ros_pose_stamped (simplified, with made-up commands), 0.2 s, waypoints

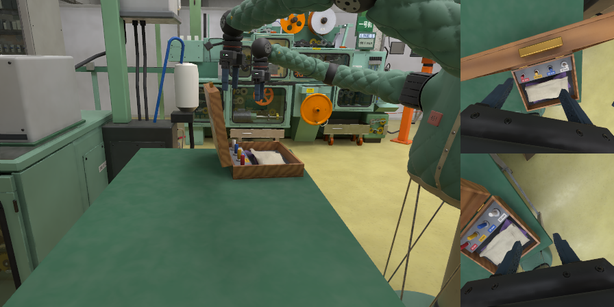R 647 -511 236, 0 1 -100, -39 -92 -1, 60. L 789 -258 309, 4 -1 -100, -39 -92 0, 88. Base. Camera 838 861 414, -5 -95 -31, -100 4 2
right_pose: {position: {x: 0.6468, y: -0.5110, z: 0.2360}, orientation: {x: -0.980, y: 0.201, z: 0.001, w: 0.004}}
right_gripper: {position: 0.0597}
left_pose: {position: {x: 0.7890, y: -0.2578, z: 0.3089}, orientation: {x: 0.980, y: -0.200, z: 0.020, w: 0.003}}
left_gripper: {position: 0.0880}
base: {forward: 0.0000, left: 0.0000, turn_left: 0.000}

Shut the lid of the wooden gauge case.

right_pose: {position: {x: 0.6328, y: -0.5600, z: 0.2750}, orientation: {x: -1.000, y: -0.013, z: 0.001, w: 0.003}}
left_pose: {position: {x: 0.8502, y: -0.2728, z: 0.3725}, orientation: {x: 0.999, y: 0.016, z: 0.031, w: -0.001}}
